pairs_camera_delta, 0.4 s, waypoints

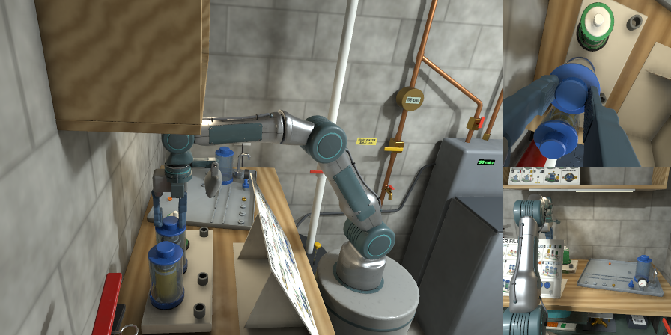R -193 144 910, -8 90 44, 99 0 17, 42. Base. Camera 720, 7 -90 -42

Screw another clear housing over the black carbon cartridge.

position x=-6 y=+7 z=-16 rotation rx=-4.6 ry=+47.1 rz=+22.7 grip=-10 | base forward=+0 left=+0 turn_left=+0.0
